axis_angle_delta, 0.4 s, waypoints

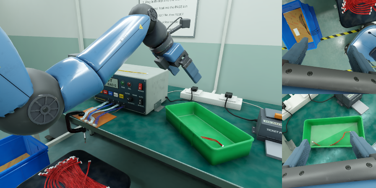R 442 -721 1039, 17 -68 -71, -97 -25 0, 94. L 608 -39 1012, 11 -5 -99, -94 -33 -9, 94. Camera -52 -463 1171, 91 -20 -35, -22 -98 0

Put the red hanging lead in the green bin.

done
